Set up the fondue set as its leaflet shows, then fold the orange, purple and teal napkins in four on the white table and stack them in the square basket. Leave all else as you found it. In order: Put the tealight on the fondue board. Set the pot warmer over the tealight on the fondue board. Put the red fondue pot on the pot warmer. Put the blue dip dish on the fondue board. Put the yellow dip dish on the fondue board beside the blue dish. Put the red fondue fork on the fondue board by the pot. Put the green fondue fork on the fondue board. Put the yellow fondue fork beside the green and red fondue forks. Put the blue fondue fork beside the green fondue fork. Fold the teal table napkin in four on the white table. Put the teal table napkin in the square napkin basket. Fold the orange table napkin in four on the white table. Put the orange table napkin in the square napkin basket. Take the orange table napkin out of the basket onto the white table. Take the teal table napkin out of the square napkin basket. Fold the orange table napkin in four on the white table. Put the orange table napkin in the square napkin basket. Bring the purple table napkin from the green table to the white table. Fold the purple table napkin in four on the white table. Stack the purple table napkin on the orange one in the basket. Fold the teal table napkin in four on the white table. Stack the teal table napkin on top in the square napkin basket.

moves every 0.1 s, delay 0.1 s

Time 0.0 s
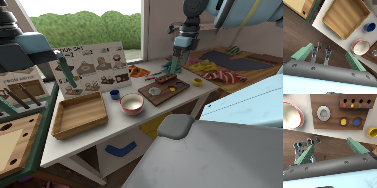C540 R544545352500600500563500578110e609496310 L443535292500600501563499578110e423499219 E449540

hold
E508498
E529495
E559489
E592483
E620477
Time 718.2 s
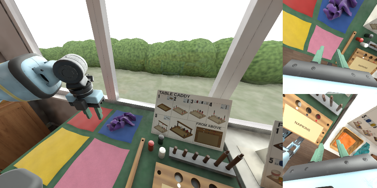C531 R603573264499600500587501548042e642535198 L452571321503600509599498490039e380533291 E517532

hold
hold
hold
hold
hold
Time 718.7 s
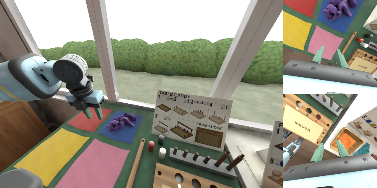C531 R603573264499600500587501548042e641535199 L452570321503600509599498490039e379533292 E517532

hold
hold
L500504507500505500500
L501509515501510501500
L501514522501514501500
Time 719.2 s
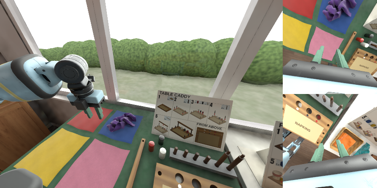C531 R603573264499600500587501548042e641535199 L452571323503600509599498487039e379533292 E517532

L502517527501517501500
L503519528501518502500
L503520528502518502500
L503522528502518501500
L503523527501518501500
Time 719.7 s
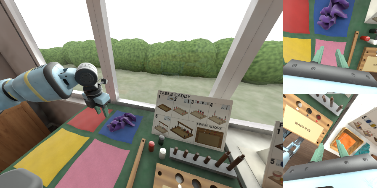C531 R603573264499600500587501548042e641535199 L453581338503599511589502455039e383537296 E517532

L504525527501518502500e512504510
L505526528501517502500
L506527528502516501500
L506529526501515501500
L506530525501514501500
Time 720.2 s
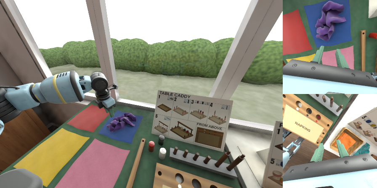C531 R603573264499600500587501549042e641535199 L455595353504599511571505429039e390541301 E517532

L507530524501513501500
L507530524501514501500
L507530523501513501500
L505524517501510501500
L503515511501506501500
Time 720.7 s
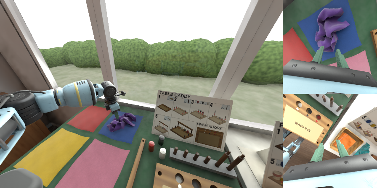C531 R603573264499600500587501548042e641535199 L459611365504599511551507414039e399548307 E517532

L502507505
L501502501500501500500
L500500500
hold
L500500500501499500500
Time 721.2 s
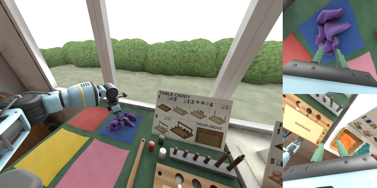C531 R603573264499600500587501549042e641535199 L459614367504599511547508412039e402550309 E517532

L502503498500496500500e502497501
L504506496499492499496
L506509495499489499500
L506513495498487499495
L506515496498485499500
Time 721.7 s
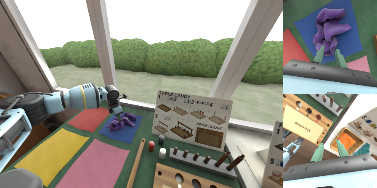C531 R603573264499600500587501548042e641535199 L461618366503599510558507419034e403550309 E517532

L505516497498486499500
L504513498498489500500
L502508499499493500500
L501504499
hold
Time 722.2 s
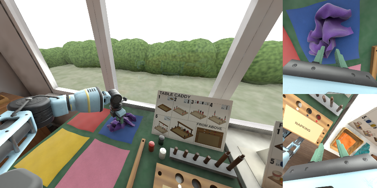C531 R603573264499600500587501548042e641535199 L463624365502600508573504432034e406554310 E517532

hold
L500504500
L501508501
L502512501
L502513502
L501515501
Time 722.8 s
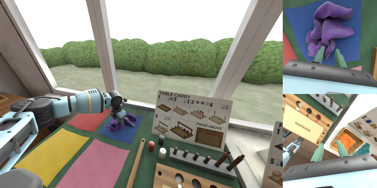C531 R603573264499600500587501548042e641535199 L464627365502600508573504432034e407555310 E517532

L501514501
L501511500
L500507500
L500503500
L500501500
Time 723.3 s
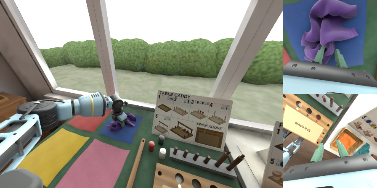C531 R603573264499600500587501548042e641535199 L464633365502600508573504432034e408559310 E517532

hold
hold
L500500500499500500489
hold
L500500500
